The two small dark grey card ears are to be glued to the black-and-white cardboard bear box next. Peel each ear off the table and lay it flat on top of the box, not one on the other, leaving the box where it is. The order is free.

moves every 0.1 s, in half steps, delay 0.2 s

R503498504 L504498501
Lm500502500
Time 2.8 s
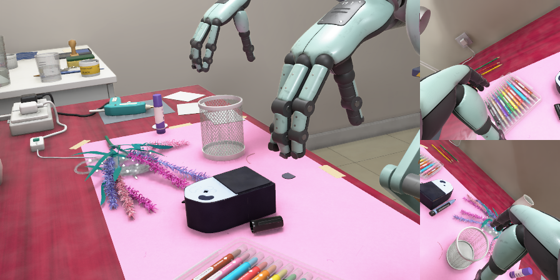C520 R507542477500600500417500444096t515488623i521606624m504606625r487607622e554486572 L525542365499600500583500556096t515512623i521394624m504394625r487393622e615527347

R503498504 L502498502i498500500m500519499r500511501
Li496500500m500544485r500542494
Li495500500m501556462r502564467
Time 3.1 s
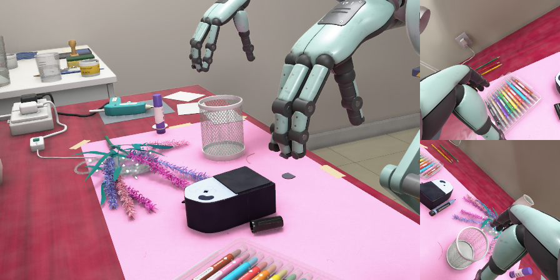C520 R506542477500600500417500445096t515488623i521606624m504606625r487607622e554486572 L525542365500600500583500556096t515512623i521394624m504395625r487393622e615527347

Li496500500m502543456r503553447
Lm502520467
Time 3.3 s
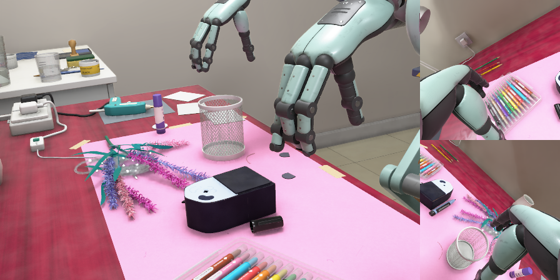C520 R507542477500600500417500445096t515488623i521606624m504606625r487607622e554486572 L525542365500600500583500556087t515512623i518395624m504425619r487420621e615527347

Lm501505486r501504475
Lm501502493r500500492
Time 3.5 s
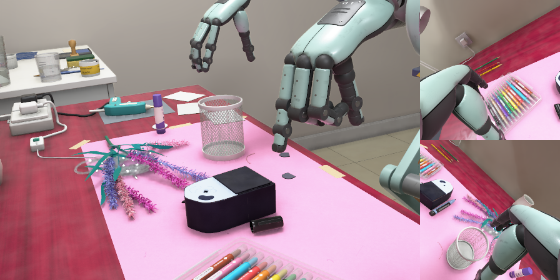C520 R507542477500600500417500445096t515488623i521606624m504606625r487607622e554486572 L525542365500600500583500556073t515512623i516395624m505454586r490460582e615527347

Li500504501m500500495r500500496
L504500509t500497501i500508502r500500498
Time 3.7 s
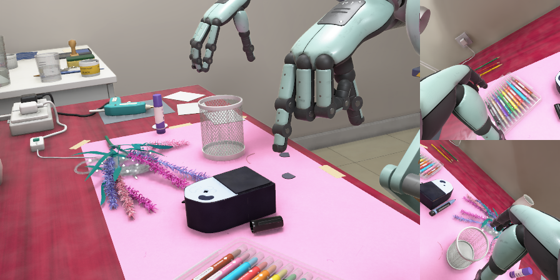C520 R507542477500600500417500445096t515488623i521606624m504606625r487607622e554486572 L525542365500600500583500556072t515512623i515395624m506456579r490460569e615527347

L504504520500502500500t500493501i500511501
L505510538498504500500t500490501i500512500
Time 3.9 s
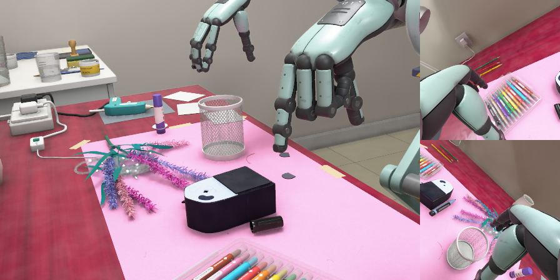C520 R507542477500600500417500445096t515488623i521606624m504606625r487607622e554486572 L525542365500600500583500556071t515512623i515397624m506457575r490460567e615527347

L505516558498506502500t500489501i500511494
L506522578500506502500t500490499i500510489
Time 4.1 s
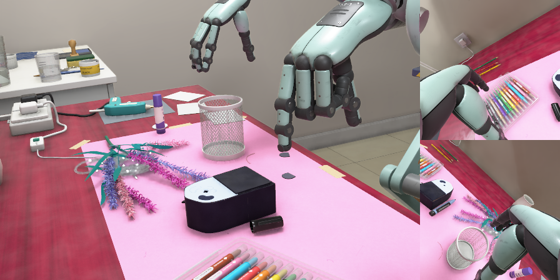C520 R507542477500600500417500445096t515488623i521606624m504606625r487607622e554486572 L525543368500600500583500555062t515508624i515405626m506456574r490460567e614527347

L507526594500506500500t500490495i500510485
L507530604500508500500t500489488i501509487
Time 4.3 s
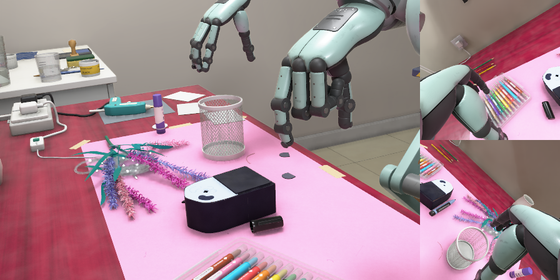C520 R507542477500600500417500445096t515488623i521606624m504606625r487607622e554486572 L525545374499600500585501553052t515501625i516413623m506456574r490460566e613529348

L508532608498508502500t500489484i501510493
L508532610498508502500t500491486i501509497e461518542
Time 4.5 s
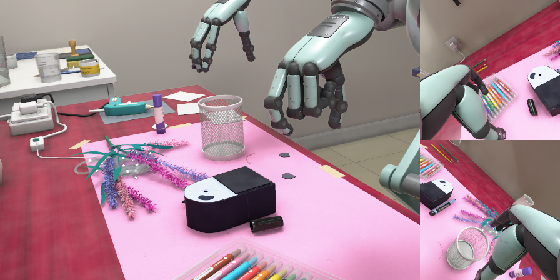C520 R507542477500600500417500445096t515488623i521606624m504606625r487607622e554486572 L526548384499600500586501551041t516494622i516420612m506456574r490460566e610531351

L508530610500510502500t501491492i500503499e463498539
L508532610500510500500t501491497i500503500e464474537
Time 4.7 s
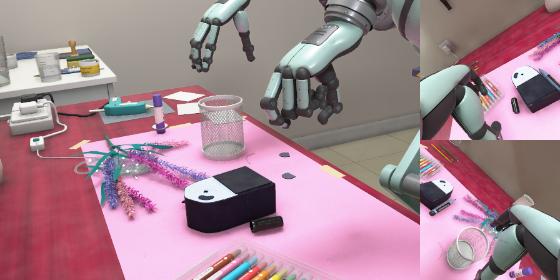C520 R506542477500600500417500445096t515488623i521606624m504606625r487607622e554486572 L526551396498600499587503549031t516487612i516425608m506456574r490460566e606533355

L508534610500508500500t500496499i501506498m500500499r500500499e463472541
L508536606500508502500t500501500i500502500m500501500
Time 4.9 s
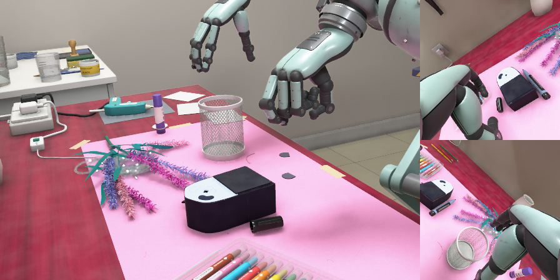C520 R507542477500600500417500445096t515488623i521606624m504606625r487607622e554485571 L527555407497600499589503545025t516482607i517428607m506456574r490460566e602533359

L506542601500508502500t500499500m500500501
L507548582498508502500t501498500m500500501
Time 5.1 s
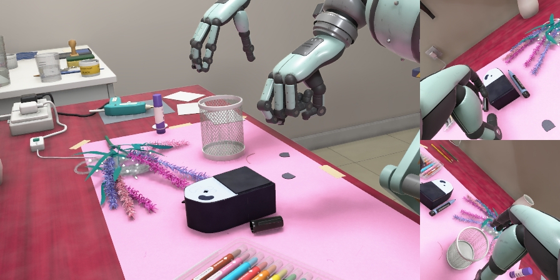C520 R507542477500600500417500445096t515488623i521606624m504606625r487607622e554486571 L527559419497600499590503543019t516478606i517431607m506456574r490460566e598529363

L506556556498506500500t501496499i501505499m500500499
L503552530500506500500t501490497i502511496m500500497r500500497
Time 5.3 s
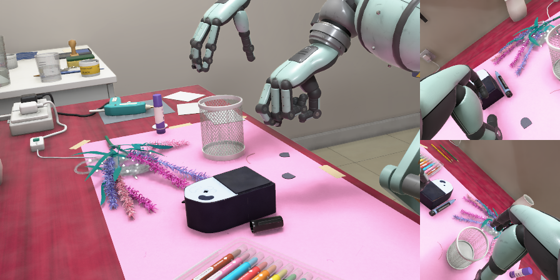C520 R507542477500600500417500445096t515488623i521606624m504606625r487607622e554486571 L527563429496600499591504540020t516479606i517430607m506457574r490460566e594531369

L502538512t500499500i500499500m500499500r500500501
L502522502500502502500m500500501r500500501
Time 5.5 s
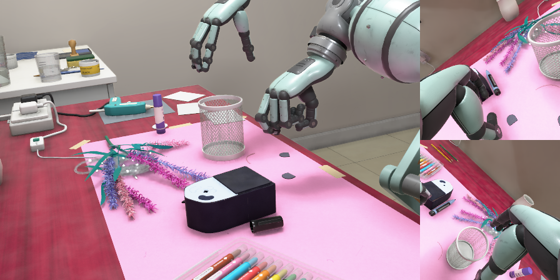C520 R506542477500600500417500445096t515488623i521606624m504606625r487607622e554486571 L528570434496600498592504538017t517476606i517433607m506457574r490460566e592534373

hold
hold
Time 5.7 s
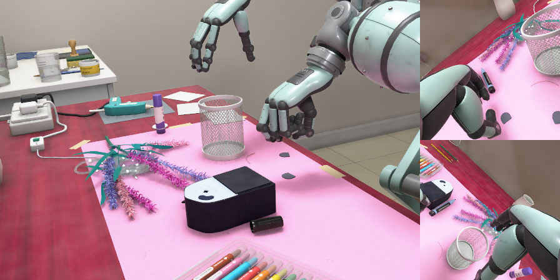C520 R507542477500600500417500445096t515488623i521606624m504606625r487607622e554486571 L528573435496600498593504537012t517473605i518435606m506456573r490460565e592537374

hold
hold
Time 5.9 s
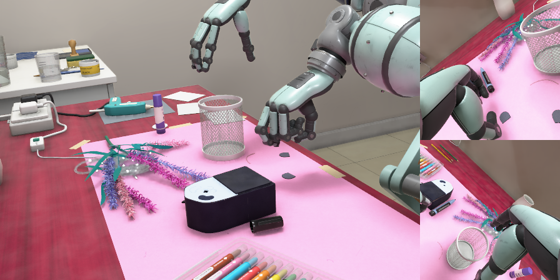C520 R507542477500600500417500445096t515488623i521606624m504606625r487607622e554486571 L528574434496600498593505537017t517476606i517430607m506457574r490460566e592538373

hold
L504496501
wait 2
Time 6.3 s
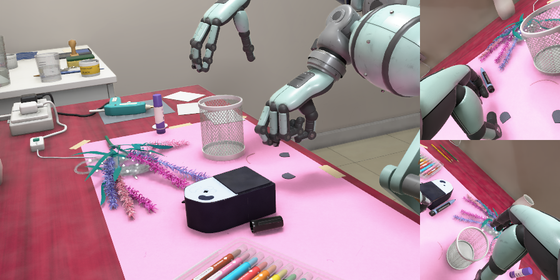C520 R507542477500600500417500445096t515488623i521606624m504606625r487607622e554486571 L528574434496600498593505537017t517476606i517430607m506457574r490460566e592538373

L502500502
L502510502
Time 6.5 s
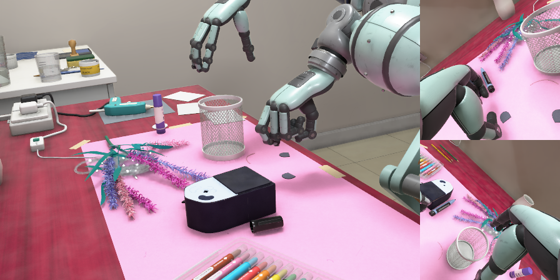C520 R507542477500600500417500445096t515488623i521606624m504606625r487607622e554486571 L528573434496600498593505537017t517476606i517430607m506457574r490460566e592537373

L502522500500498500500
L502538498500496500500e506522499
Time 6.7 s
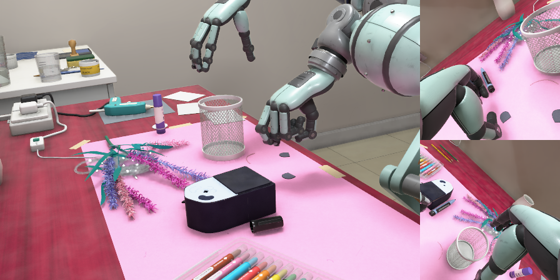C520 R507542477500600500417500445096t515488623i521606624m504606625r487607622e554486571 L528574434495600498593505537017t517476606i517430607m506457574r490460566e592537373

L500550498500494498500e506524499
L500550498500494500500
